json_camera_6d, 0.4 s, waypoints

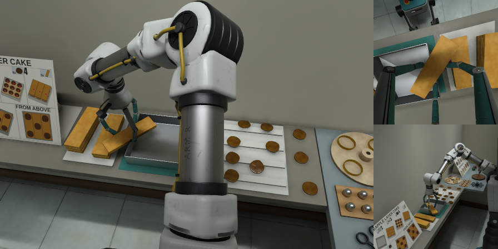R -199 23 942, 2 64 77, -61 -60 52, 68, tips 0 -42 199, 34 20 199, -35 19 199. Base. Camera 1610, -2 -64 -77
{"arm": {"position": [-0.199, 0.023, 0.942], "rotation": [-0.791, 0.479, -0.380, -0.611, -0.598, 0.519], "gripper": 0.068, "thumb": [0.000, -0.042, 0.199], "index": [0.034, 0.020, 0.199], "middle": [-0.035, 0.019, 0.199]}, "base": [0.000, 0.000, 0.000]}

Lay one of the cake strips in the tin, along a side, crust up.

{"arm": {"position": [-0.158, 0.032, 0.934], "rotation": [-0.947, 0.261, -0.188, -0.320, -0.718, 0.618], "gripper": 0.053, "thumb": [0.000, -0.037, 0.199], "index": [0.033, 0.016, 0.199], "middle": [-0.034, 0.016, 0.198]}, "base": [0.000, 0.000, 0.000]}
